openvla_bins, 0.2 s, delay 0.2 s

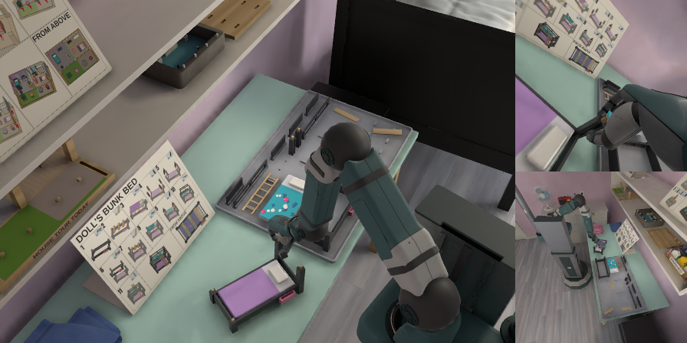R 61 205 1677, 0 64 77, -57 -64 52, 18, tips 15 24 124, 15 70 125, 7 43 67. Base. Camera 1508, -1 -66 -75

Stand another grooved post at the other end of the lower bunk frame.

128 114 112 128 128 128 46 128 128 128 128 128 128 128 129 128 128 128 128
